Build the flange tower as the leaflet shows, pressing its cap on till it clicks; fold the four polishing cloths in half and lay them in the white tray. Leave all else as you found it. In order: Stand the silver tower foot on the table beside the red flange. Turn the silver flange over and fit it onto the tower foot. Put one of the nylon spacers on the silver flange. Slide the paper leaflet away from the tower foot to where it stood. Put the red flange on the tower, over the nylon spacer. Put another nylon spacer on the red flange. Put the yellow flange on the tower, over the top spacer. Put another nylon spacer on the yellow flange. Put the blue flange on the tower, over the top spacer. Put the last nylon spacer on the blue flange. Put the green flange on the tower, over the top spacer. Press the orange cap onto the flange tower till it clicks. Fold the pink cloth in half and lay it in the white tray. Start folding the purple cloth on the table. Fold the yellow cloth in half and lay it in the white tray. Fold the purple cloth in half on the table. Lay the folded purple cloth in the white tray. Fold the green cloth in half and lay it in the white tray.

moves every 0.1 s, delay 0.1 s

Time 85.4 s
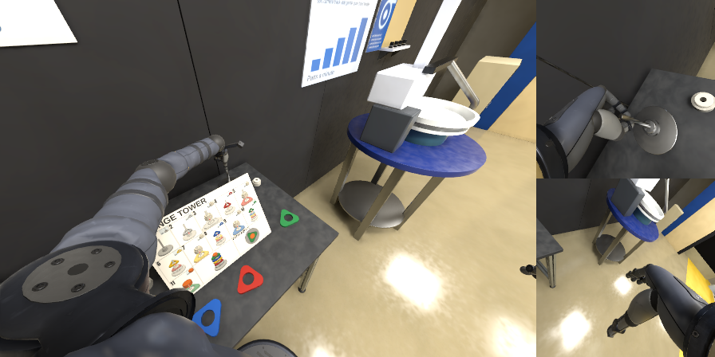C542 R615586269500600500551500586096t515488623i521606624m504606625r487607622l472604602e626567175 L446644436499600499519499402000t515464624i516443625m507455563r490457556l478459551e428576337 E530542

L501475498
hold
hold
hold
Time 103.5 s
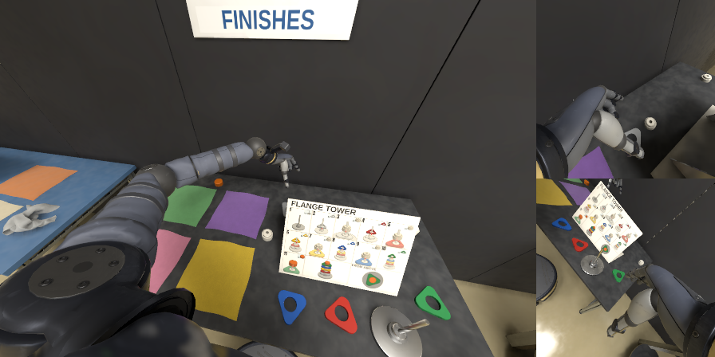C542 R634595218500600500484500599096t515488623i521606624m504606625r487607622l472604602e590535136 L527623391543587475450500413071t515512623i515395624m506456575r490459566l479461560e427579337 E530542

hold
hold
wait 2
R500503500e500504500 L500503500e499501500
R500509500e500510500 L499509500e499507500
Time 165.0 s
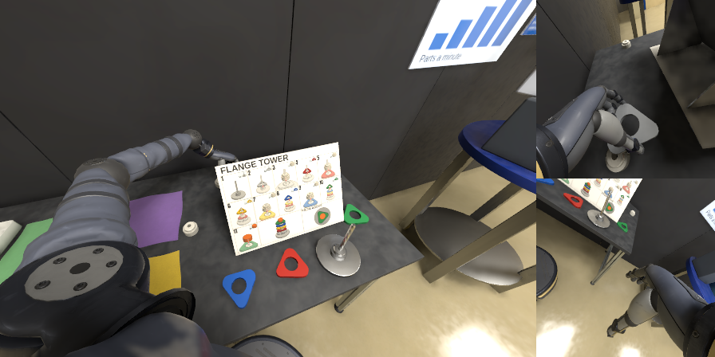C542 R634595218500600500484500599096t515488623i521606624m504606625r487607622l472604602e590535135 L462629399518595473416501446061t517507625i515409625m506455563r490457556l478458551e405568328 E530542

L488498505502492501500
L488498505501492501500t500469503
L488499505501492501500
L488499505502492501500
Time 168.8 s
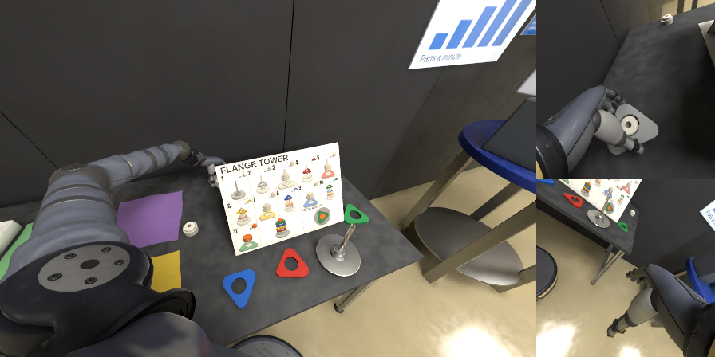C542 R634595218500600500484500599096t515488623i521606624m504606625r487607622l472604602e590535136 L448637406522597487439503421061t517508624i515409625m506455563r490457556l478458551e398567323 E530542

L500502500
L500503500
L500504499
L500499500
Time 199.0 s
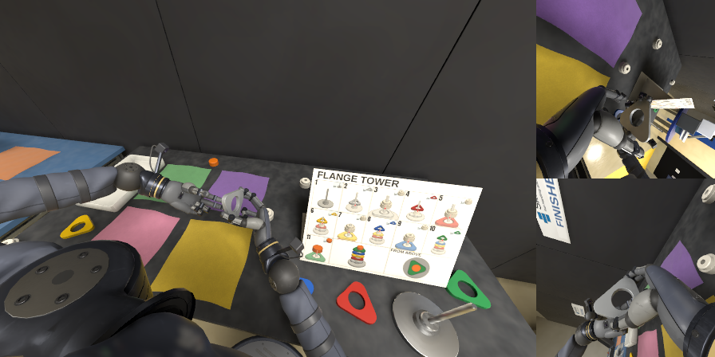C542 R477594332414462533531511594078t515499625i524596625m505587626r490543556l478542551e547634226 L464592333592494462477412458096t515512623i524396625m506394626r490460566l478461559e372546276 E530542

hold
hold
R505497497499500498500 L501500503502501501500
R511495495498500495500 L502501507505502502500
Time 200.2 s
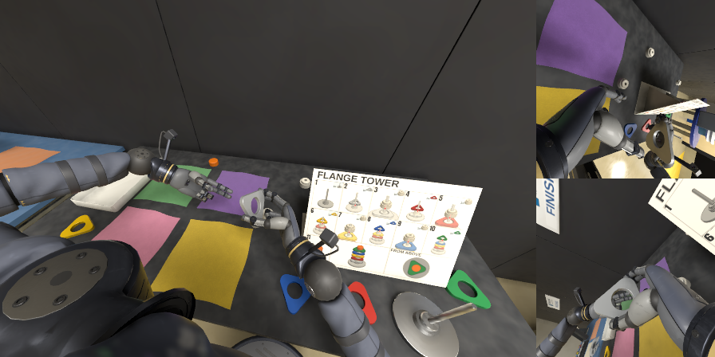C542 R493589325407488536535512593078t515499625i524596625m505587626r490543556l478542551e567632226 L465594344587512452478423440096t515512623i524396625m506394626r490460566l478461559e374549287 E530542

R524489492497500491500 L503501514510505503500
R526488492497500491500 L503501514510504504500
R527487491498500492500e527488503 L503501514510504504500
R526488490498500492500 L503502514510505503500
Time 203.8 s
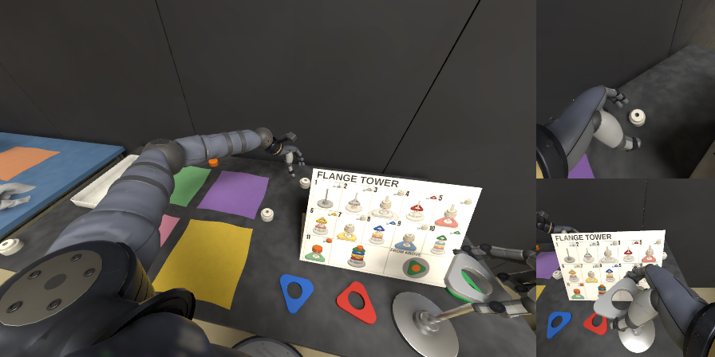C542 R592586278444580524545505589078t515498625i524596625m505586625r490543556l478542551e621545165 L534619399541588475448500414072t515497625i523410626m506409625r490460566l479461560e437564343 E530542

R514511490499500496500 L520510505
R510507493499500497500i496477501 L513507503
R505503496 L505503501
hold
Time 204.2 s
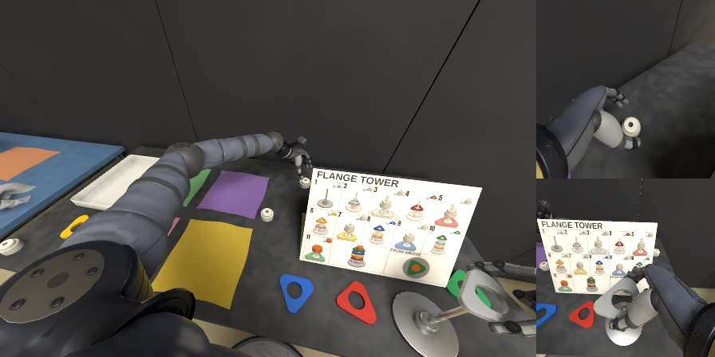C542 R598592273449583522545504589078t515498625i524596625m505586625r490543556l478542551e618536162 L542624401541588475449500414071t515496625i523410625m506410625r490460566l479461560e447568344 E530542

hold
hold
hold
L500500500
hold
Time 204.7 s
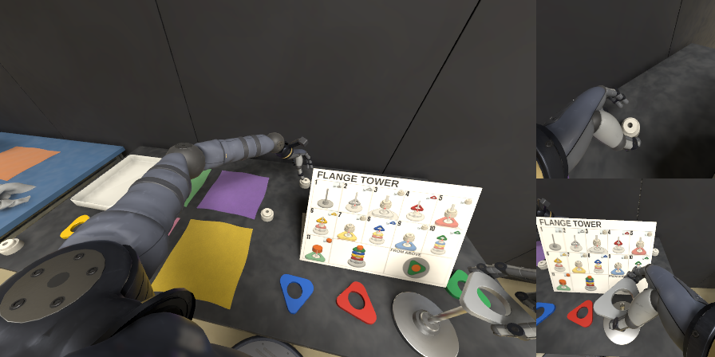C542 R599592273450583522545504589078t515498625i523596625m505586625r490543556l478542551e618536162 L543624401541588476449500414071t515496625i523410625m506410625r490460566l479461560e447568344 E530542

R498498500
hold
R499499500
hold
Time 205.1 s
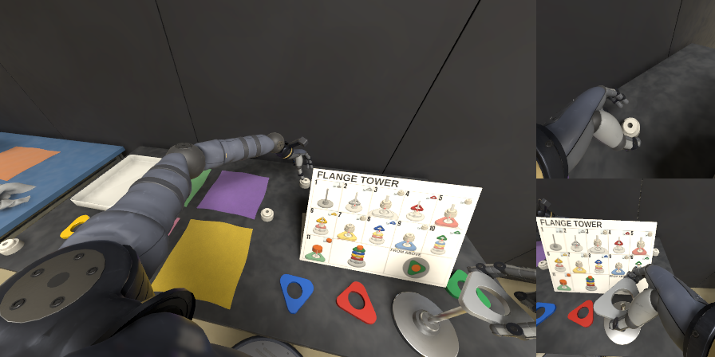C542 R598592273450583522545504589078t515498625i523596625m505586625r490543556l478542551e618536162 L543624401541588476449500414071t515496625i523410625m506410625r490460566l479461560e448568344 E530542

hold
R500503500499500499500
R500509500
R501514500499500498500t502531500m503490499
R501517500499501498500
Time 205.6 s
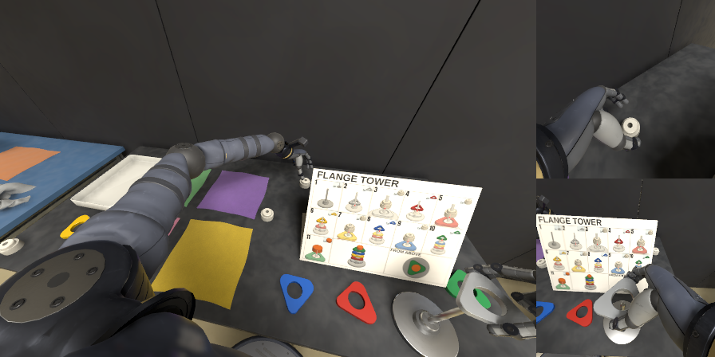C542 R598594273450584521545504589078t515498625i523596625m505586625r490543556l478542551e619537162 L543624401541588476449500414071t515496625i523410625m506410625r490460566l479461560e448568344 E530542

R500519500
R500519500500500499500
R500519499
R500518500
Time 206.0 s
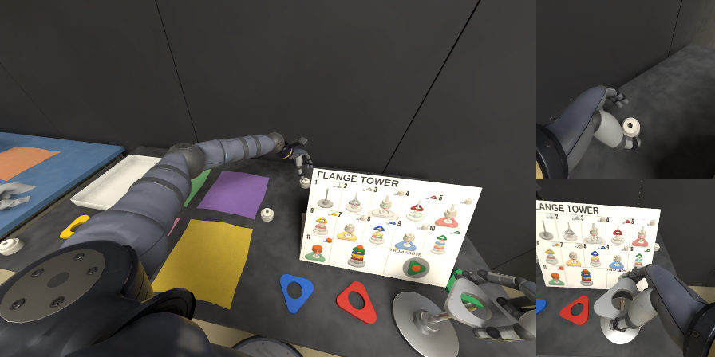C542 R599603273452585521546504589078t514498625i523595625m505586626r490543556l478542551e620541164 L543624401541588476449500414071t515496625i523410625m506410625r490460566l479461560e448568344 E530542

R500519499
R500519500
R500519500
R499519499
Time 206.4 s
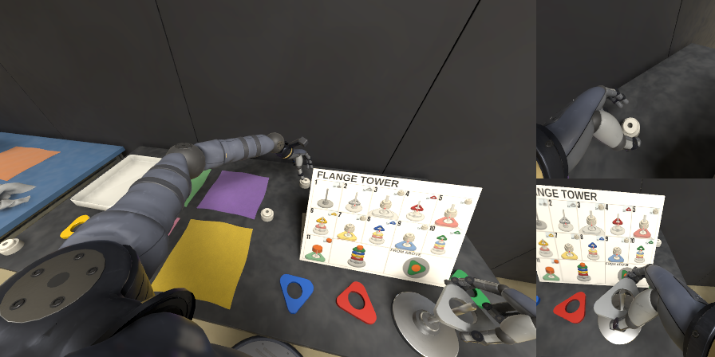C542 R599612273452585521546504589078t514498625i523595625m505586626r490543556l478542551e622546165 L543624401541588476449500414071t515496625i523410625m506410625r490460566l479461560e448568344 E530542

R500519499
R500519500
R500518500
R500519499
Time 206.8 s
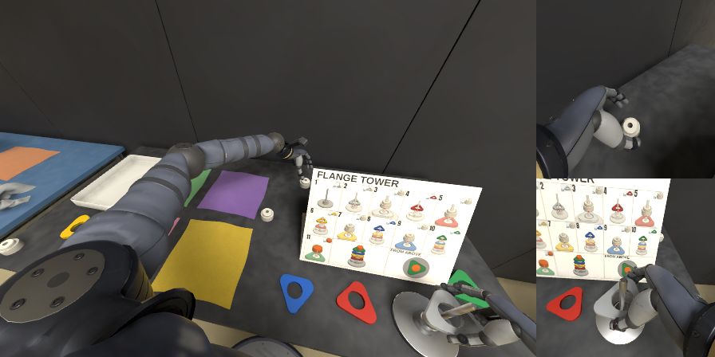C542 R599621273452585521546504589078t514498625i523595625m505586626r490543556l478542551e623552166 L543624401541588476449500414071t515496625i523410625m506410625r490460566l479461560e448568344 E530542

R499519499
R499518500
R500514500
R500508500
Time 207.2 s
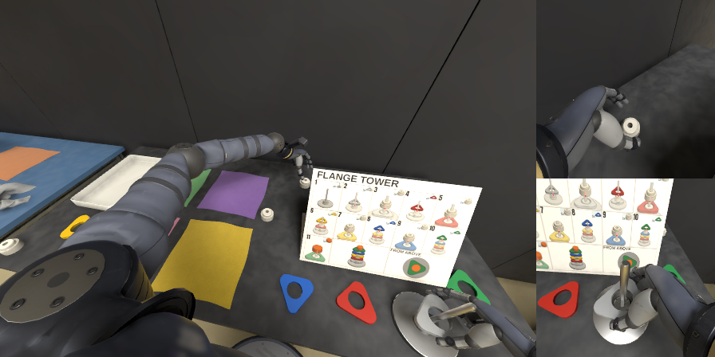C542 R599629273452585521546504589078t514498625i523595625m505586626r490543556l478542551e623559167 L543624401541588476449500414071t515496625i523410625m506410625r490460566l479461560e448568344 E530542

R500503500t504531500
hold
hold
hold
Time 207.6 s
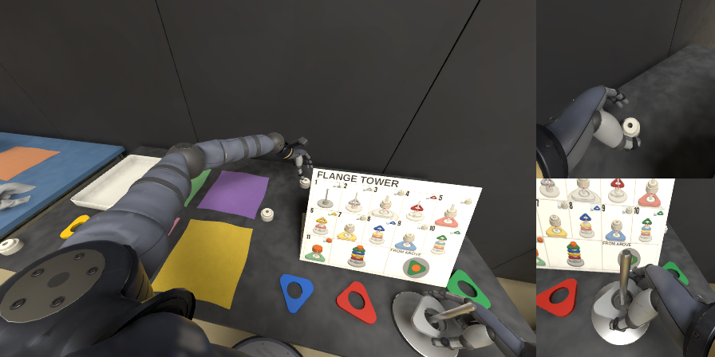C542 R599632273452585521546504589078t515498625i523595625m505586626r490543556l478542551e623561168 L543624401541588476449500414071t515496625i523410625m506410625r490460566l479461560e448568344 E530542

R500500499
R500502499
R500504499
R500504499
R500504499
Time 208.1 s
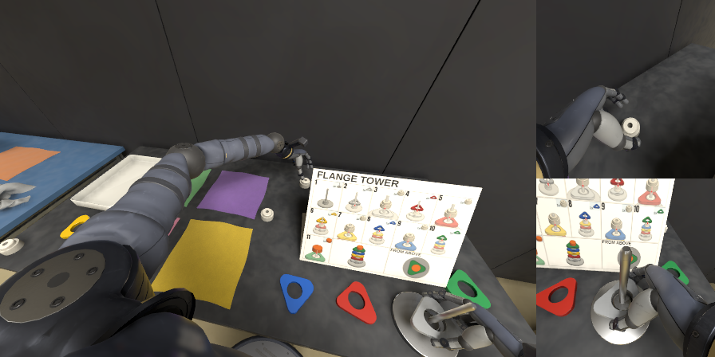C542 R599633273452585521546504589078t515498625i523595625m505586626r490543556l478542551e623561168 L543624401541588476449500414071t515496625i523410625m506410625r490460566l479461560e448568344 E530542

R499504500
R499503500
R500503499
R500502499
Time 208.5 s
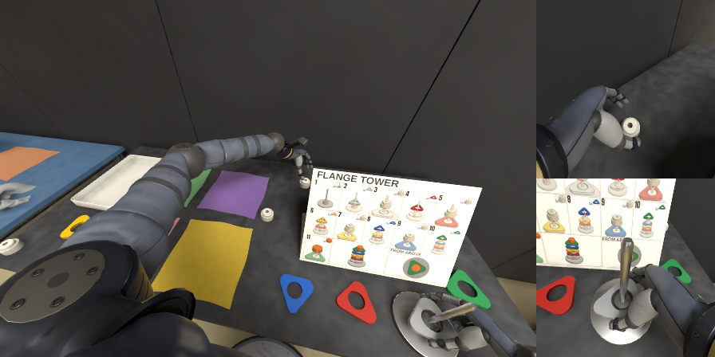C542 R599635273452585521546504589078t515498625i523595625m505586626r490543556l478542551e623563168 L543624401541588476449500414071t515496625i523410625m506410625r490460566l479461560e448568344 E530542

R500502500
R500501500
R500501500
R500501500
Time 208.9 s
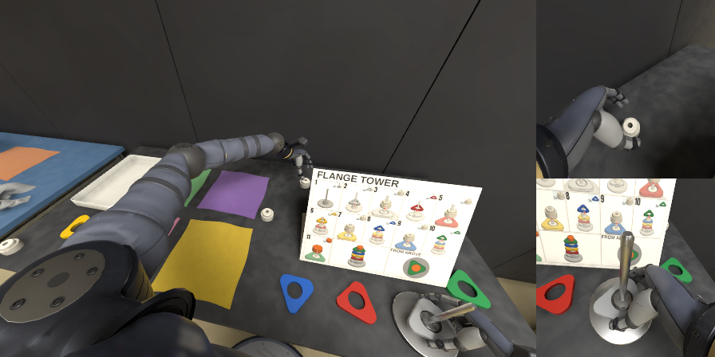C542 R599637273452585521546504589078t515498625i523595625m505586626r490543556l478542551e623564168 L543624401541588476449500414071t515496625i523410625m506410625r490460566l479461560e448568344 E530542

R500502499
R500502499
R500503499
R499504499
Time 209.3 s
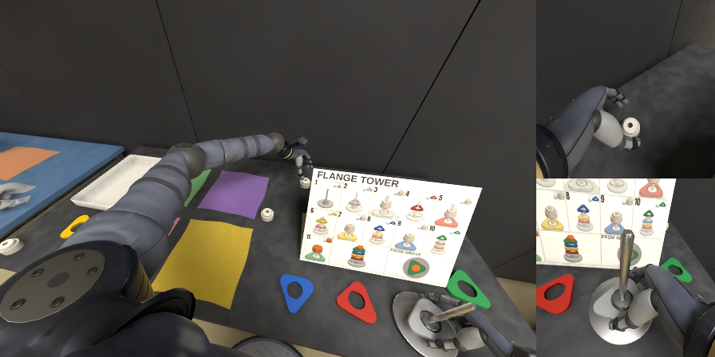C542 R599637273453585522546503589077t515498625i524595625m506586625r490543556l478542551e623564168 L543624401541588476449500414071t515496625i523410625m506410625r490460566l479461560e448568344 E530542

R500499500500500500500m502492499
R500499500499500500500
hold
hold
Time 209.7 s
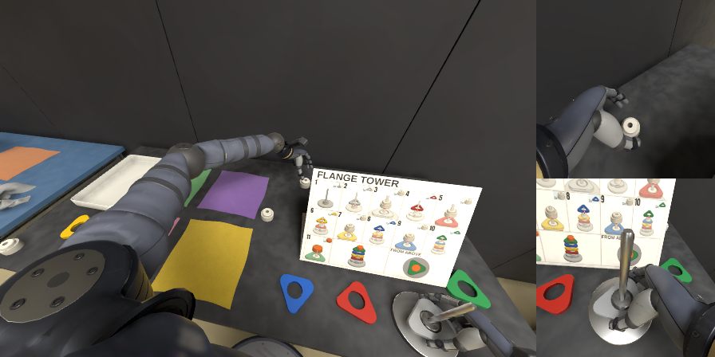C542 R599637273453585522546502589077t516498625i524595625m506585625r490543556l478542551e623564168 L543624401541588476449500414071t515496625i523410625m506410625r490460566l479461560e448568344 E530542

hold
hold
R499500500499500501500t502523501i497483501m501494500 L500501500
Rt501508501i499494501m501498500 Lt500495500i500503500m500503500l500500499
Rt500499500i500501500m500501500 L501503500500500501500t500499500i500501500m500502500l501500500
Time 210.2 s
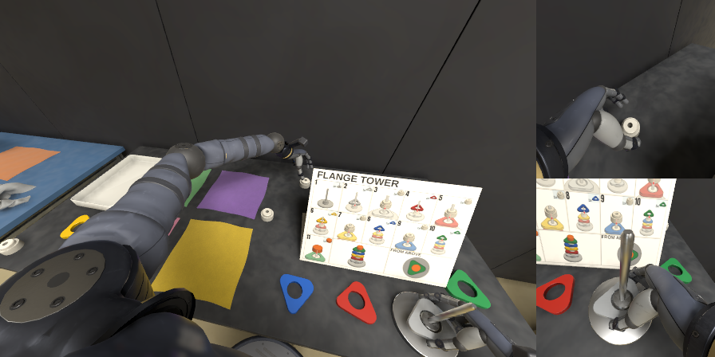C542 R599637273453585521546503589078t515498625i524595625m506586625r490543556l478542551e623564168 L543624401541588476449500414071t515496625i523410625m506410625r490460566l479461560e448568344 E530542

Rt500498500i500502500m500502500 L501504501t500494500i500504500m500504500r500500499l500500499
Rt501498500i500504500m500504500 L500504501501500501500t500501500i501500500m500499500r500500501l500500501
Rt501497500i500504500m500505500 L500503501m500499500r500500501
Rt501493499i500507499m500522500r500500503l501498502 L501503500
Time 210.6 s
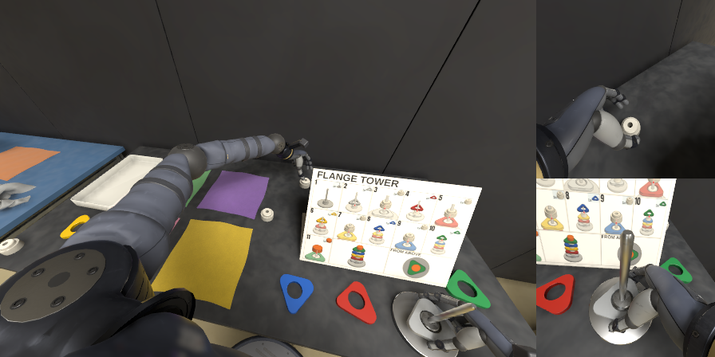C542 R599637273452585521546504589083t515494624i524598625m506586625r490543556l478542551e623564168 L543626402540589476449500414064t515492625i523413625m506413625r490460566l479461559e449568344 E530542

R500500500t500494499m501525500r500499504l500499503 L501504500500500501500i500499500
R501497500i500504499m501526498r500498507l501498506 L501504501r500500499
R501494500m500516498r500499504l500499505 L501503501501500501500
R502489500m500499500r500501504l500499502 L501503500
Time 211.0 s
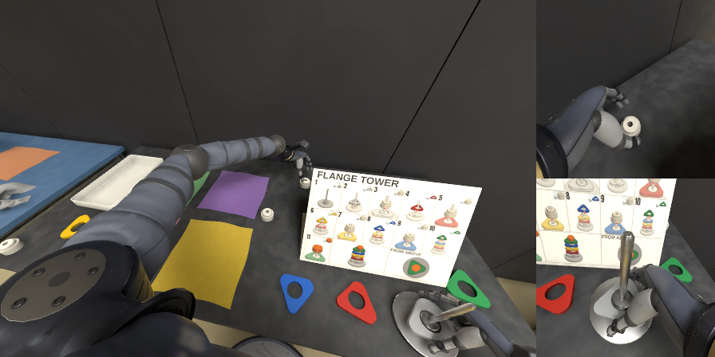C542 R599636273452585521546504589096t516488623i524605624m507611625r490542560l478540554e623564168 L543627402539589477449500414067t515494625i524412625m506412625r490460567l478461560e450569344 E530542

R503485499m500492501r500500502l500500502 L500503500
R508482497m500490501r500500502 L500504500500501501500
R514480494m500495501 L500505500
R521478490r500499501l501500501 L500506500500500500500
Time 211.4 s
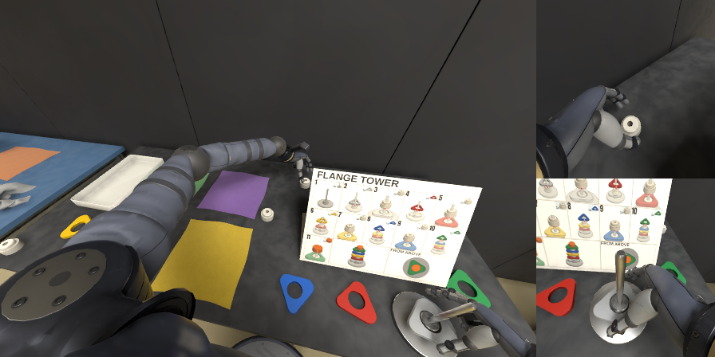C542 R601630273452585521546504589096t516488623i524605624m507608625r490541564l478539558e623558167 L544629402538590477448500414067t515494625i524412625m506412625r490460566l478461560e451570344 E530542

R526477488r500499501 L500507500
R529476487l500500501 L500507500
R530476486r500500501 L499507500
R528477486500498499500 L500506500
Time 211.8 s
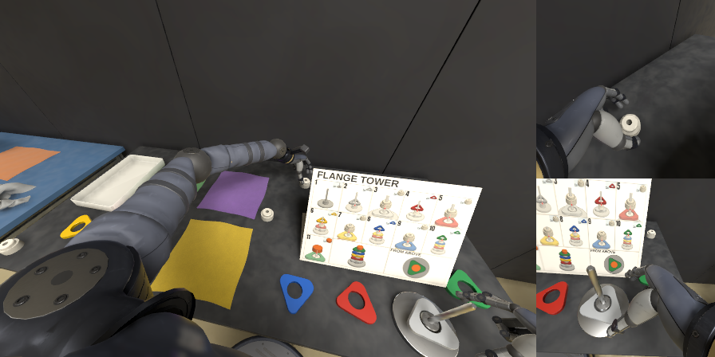C542 R612621267453585521546504589096t516487623i524605624m507606625r490540565l479539559e621542165 L544632402538590477448500414067t515494625i524412625m506412625r490460566l478461560e451571344 E530542

R524478485500495498500 L500506500
R518480482500491496500 L500506500
R514482480500488494500 L500507500
R513483479500486493500 L500506500
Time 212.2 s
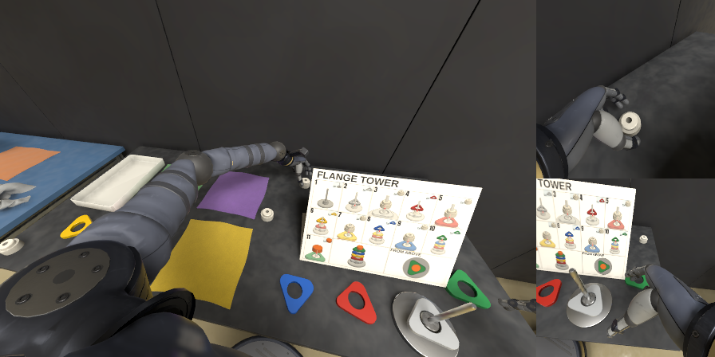C542 R622611260454587518540502592096t516488623i524605624m507606625r490541566l478539559e616536160 L543634402538590477448500414067t515494625i524412625m506412625r490460566l478461560e452573343 E530542

R513484479500486493500 L500505500
R513484479499486493500 L500504500
R513484479499485493500 L500504500
R513484479500485493500 L500503500
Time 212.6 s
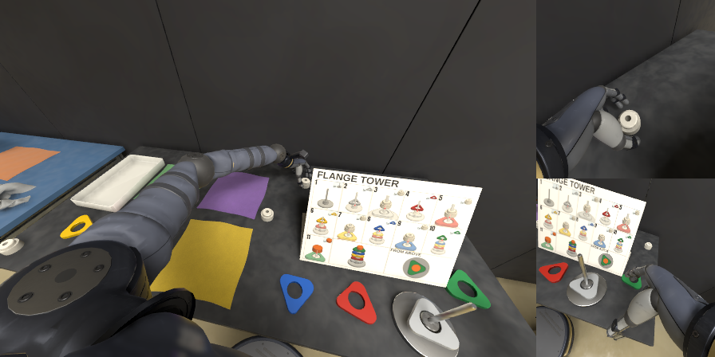C542 R628604251461592509520499598096t516488623i524605624m507606625r490541566l478539559e612534155 L544637402538590477448500414067t515494625i524412625m506412625r490460566l478461560e453574343 E530542

R513484479500486492500 L500503500
R512484479499486493500 L500503500
R512484479499486493500 L499503500
R513484479499486493500 L499503500
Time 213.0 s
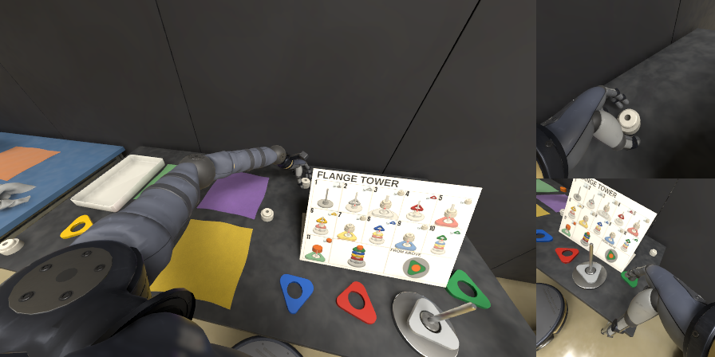C542 R634597241471596501498499600096t516488623i524605624m507606625r490541566l478539559e610533152 L544638402538590477448500414067t515494625i524412625m506412625r490460566l478461560e453575343 E530542

R512484480500487493500 L500503500
R509488484500490495500 L500502500
R506493489499493496500 L500501499
R503497495
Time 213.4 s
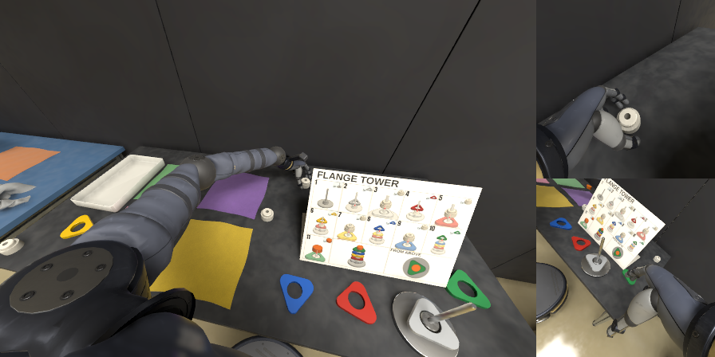C542 R639591232481598496480500598096t516488623i524605624m507606625r490541566l478539559e608532151 L544640402538590477448500414067t515494625i524412625m506412625r490460566l478461560e454576343 E530542

hold
L500500501
hold
hold
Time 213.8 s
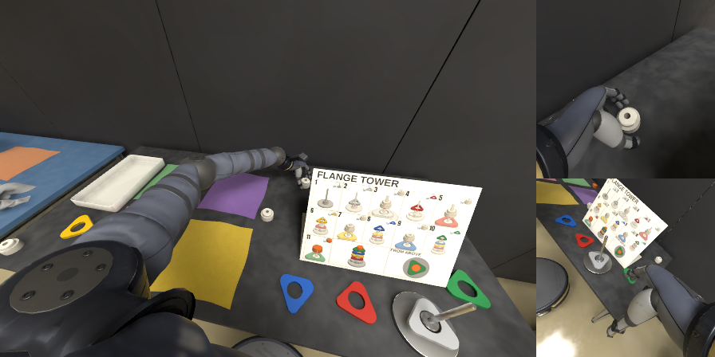C542 R640590231483598495477501597096t516488623i524605624m507606625r490541566l478539559e608532151 L543640402538590477448500414067t515494625i524412625m506412625r490460566l478461560e453576342 E530542

hold
hold
R500500500
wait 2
L500501500
L500502500t500497500i500504500m500504500
Lt500496500i500505500m500505500
Li500505500m500505500
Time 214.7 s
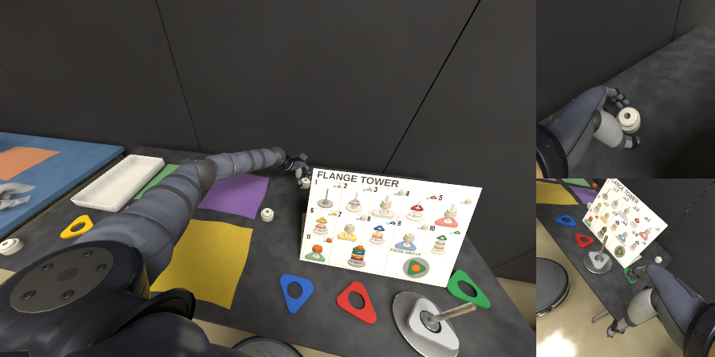C542 R640590231483598495477501597096t516488623i524605624m507606625r490541566l478539559e608532151 L544640402538590477448500414065t515493625i524414625m506413625r490460566l478461560e454576342 E530542

Lt500496500i500505500m500505500
Lt500496500i500505500m500505500
Li500505500m500505500
Lt500496500i500505500m500505500
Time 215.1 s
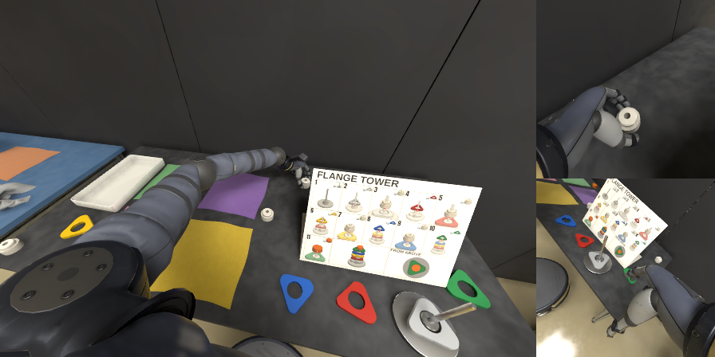C542 R640590231483598495477501597096t516488623i524605624m507606625r490541566l478539559e608532151 L544640402538590477448500414053t515488625i524420625m506420625r490460566l478461560e454576342 E530542

Lt500496500i500505500m500505500
Lt500496500i500505500m500505500
Lt500496500i500505500m500505500
Lt500498500i500501500m500501500l500500499
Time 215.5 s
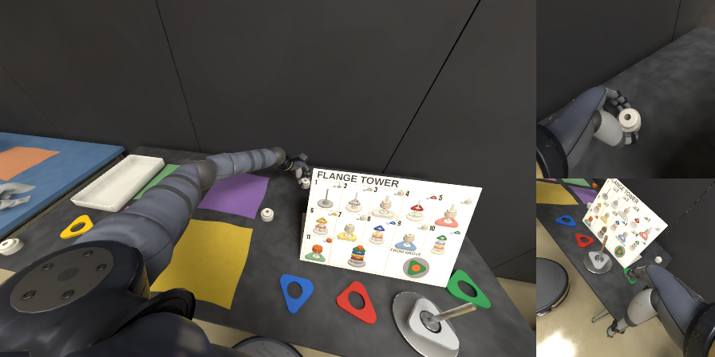C542 R640590231483598495477501597096t516488623i524605624m507606625r490541566l478539559e608532151 L544640402538590477448500414046t515485625i524425625m506425626r490460566l478461560e454576342 E530542

Lt500490499i499503500m500503499r500500498l501500498
Lt501483497i499506499m500506498r500500497l501500497
Lt501482496i499508498m500508497r500500497
Lt501481496i499510498m500510497r500500497l501500497
Lt501482497i499511498m500511497r500500497
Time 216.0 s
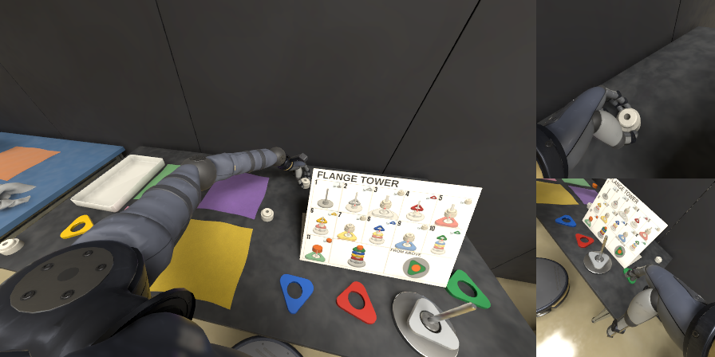C542 R640590231483598495477501597096t516488623i524605624m507606625r490541566l478539559e608532151 L544640402538590477448500414043t515483624i524426625m506425625r490460563l479461557e454576342 E530542

Li499510498r500500497l501499498
Lr500500497l500500498
hold
Lm500509498r500499497l500500498
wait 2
L500496500r499499499l500499499
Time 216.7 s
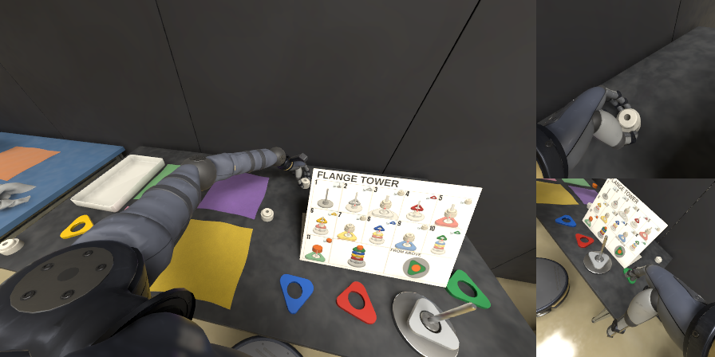C542 R640590231483598495477501597096t516488623i524605624m507606625r490541566l478539559e608532151 L544640402538590477448500414043t515484624i524427625m506426625r490460558l479460553e454576342 E530542

L500492500
L500488500
L499485499r500499499l500499499
L499484500e496489503
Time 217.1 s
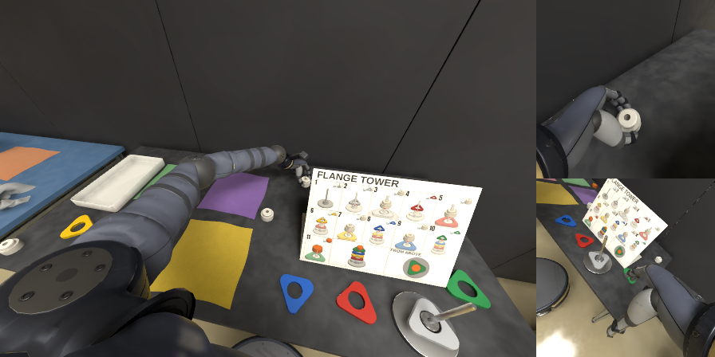C542 R640590231483598495477501597096t516488623i524605624m507606625r490541566l478539559e608532151 L544637402538590477448500414043t515484624i524427625m507426625r490459557l478459552e453575343 E530542

L499485500e497488503
L500488500
L500492500
L500496500
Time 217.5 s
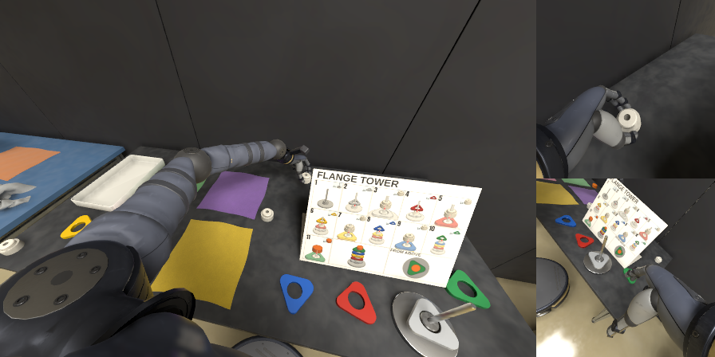C542 R640590231483598495477501597096t516488623i524605624m507606625r490541566l478539559e608532151 L543631402538590477448500414043t515484624i524427625m507426625r490458556l478459551e451571344 E530542

hold
hold
L499490500
L498479500
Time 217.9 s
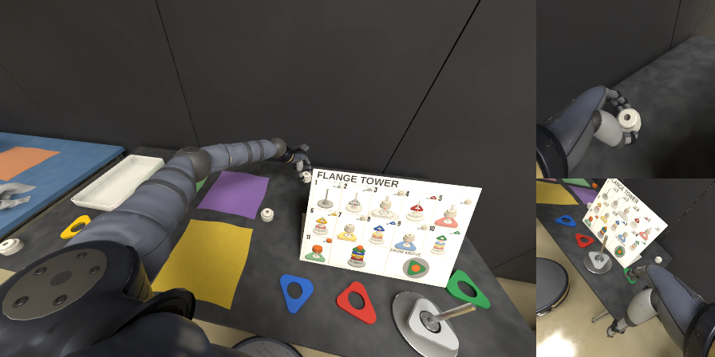C542 R640590231483598495477501597096t516488623i524605624m507606625r490541566l478539559e608532151 L544630402538590477448500414043t515484624i524427625m507426625r490458556l478459551e451570344 E530542

L497468499500501500500t502481497r500499499
L496462498
L496459499500501500500
L496459499
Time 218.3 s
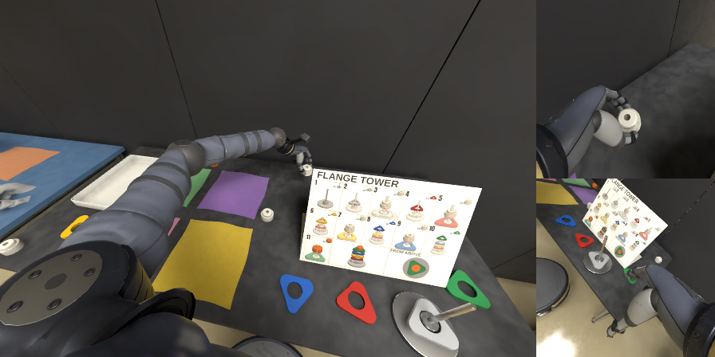C542 R640590231483598495477501597096t516488623i524605624m507606625r490541566l478539559e608532151 L542618402538590477448500415042t515484624i524427625m507426625r490457556l478459551e447565345 E530542

L496459499500501500500e493480501
L496459499e496478502
L497459499500501500500
L496460498
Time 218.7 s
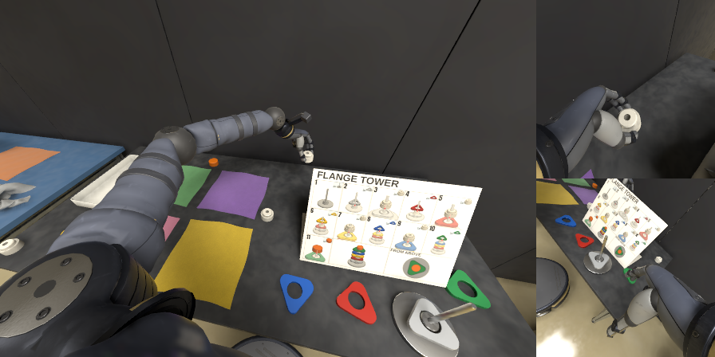C542 R640590231483598495477501597096t516488623i524605624m507606625r490541566l478539559e608532151 L541600401537590477447500415042t515484624i524427625m507426625r490457555l478459551e444556345 E530542

L497461495500501500500
R500500500 L499463491
L501466485499502500500
L502468480499502500500e494484498
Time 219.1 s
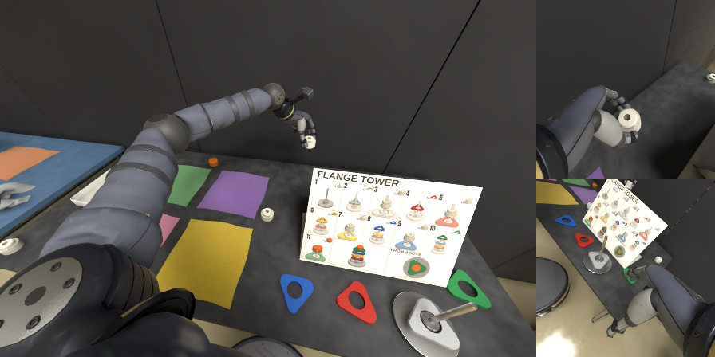C542 R640590231483598495477501597096t516488623i524605624m507606625r490541566l478539559e608532151 L540583399537590477446500416042t515484624i524427625m507426625r490457555l478459551e442549345 E530542

L503471475500502500500e492482497
L504474471500502500500
L506476469500503501500
L507478468
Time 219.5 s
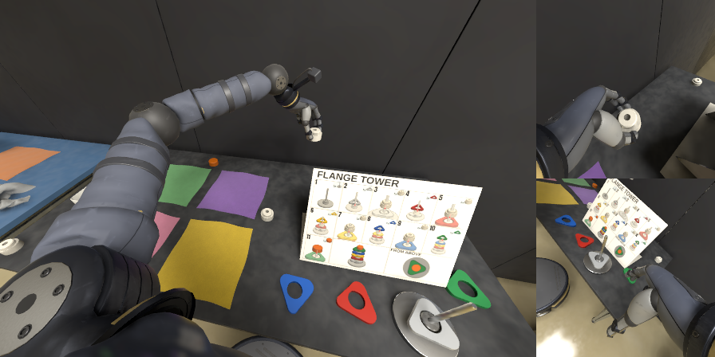C542 R640590231483598495477501597096t516488623i524605624m507606625r490541566l478539559e608532151 L541570389536590475444500417042t515484624i524427625m507426625r490457555l478459551e439542344 E530542

L509483466500502500500
L511487466
L513491465499501500500
L514495464499501500500
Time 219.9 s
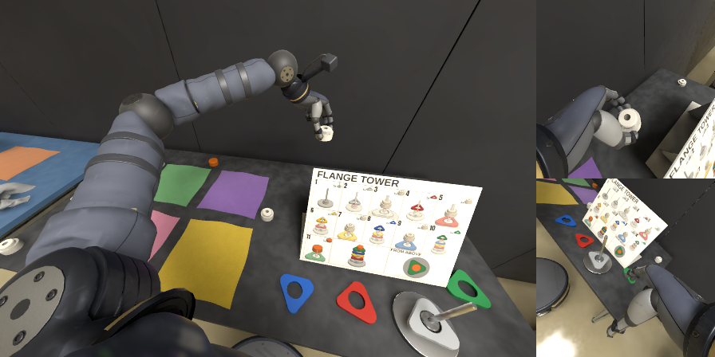C542 R640590231483598495477501597096t516488623i524605624m507606625r490541566l478539559e608532151 L544562374535590475441500419042t515484624i524427625m507426625r490457555l478459551e438538343 E530542

L516498463e505490499
L516499462500501500500
L516499462500502500500
L516500462
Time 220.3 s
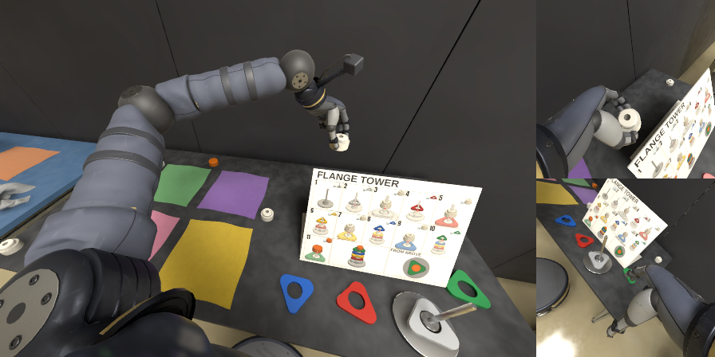C542 R640590231483598495477501597096t516488623i524605624m507606625r490541566l478539559e608532151 L551561358535590474440500420042t515484624i524427625m507426625r490457555l478459551e440534342 E530542

L517499463
L517500463500501500500
L516501462e517490499
L516502463e518489498
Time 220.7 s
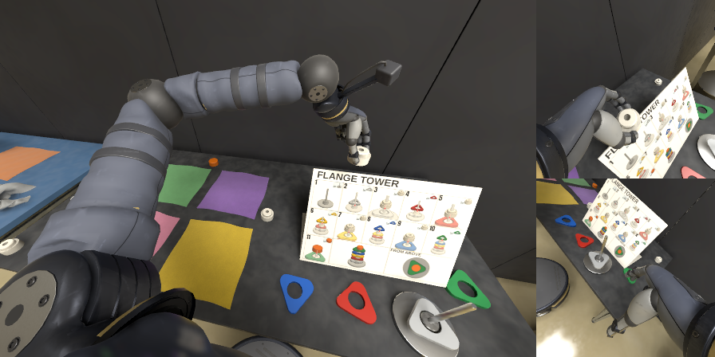C542 R640590231483598495477501597096t516488623i524605624m507606625r490541566l478539559e608532151 L558561341535590473439500421042t515484624i524427625m507426625r490457555l478459551e446532342 E530542

L515504464
L515508464
L515511464
L515513465
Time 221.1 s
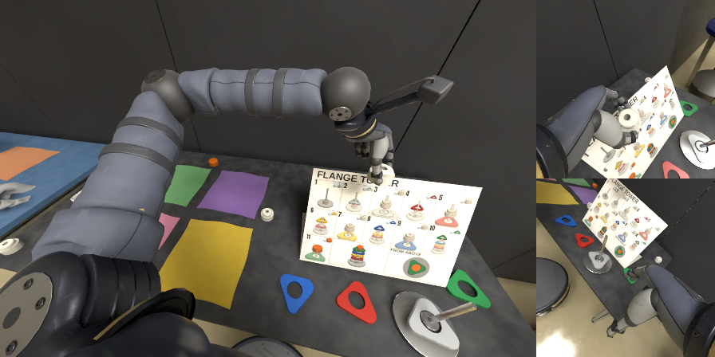C542 R640590231483598495477501597096t516488623i524605624m507606625r490541566l478539559e608532151 L565563325535590473439500421042t515484624i524427625m507426625r490457555l478459551e455528341 E530542

L515515465500499501500
L515516465e530494494
L515516466500499500500
L515517467500499500500
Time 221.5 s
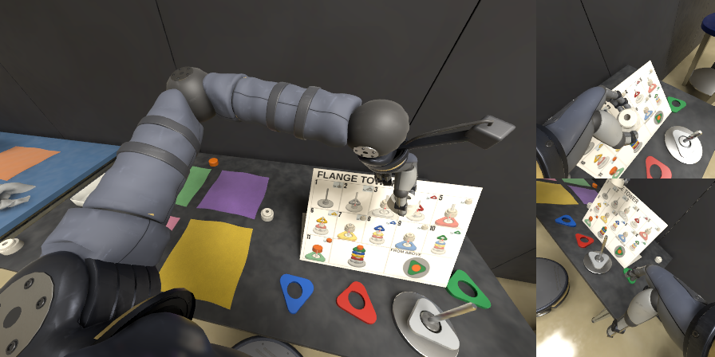C542 R640590231483598495477501597096t516488623i524605624m507606625r490541566l478539559e608532151 L571570310534590474440499420042t515484624i524427625m507426625r490457555l478459551e467526340 E530542

L515519468t503481497i499508499
L516520469500499500500
L517522471
L517523473e534506487
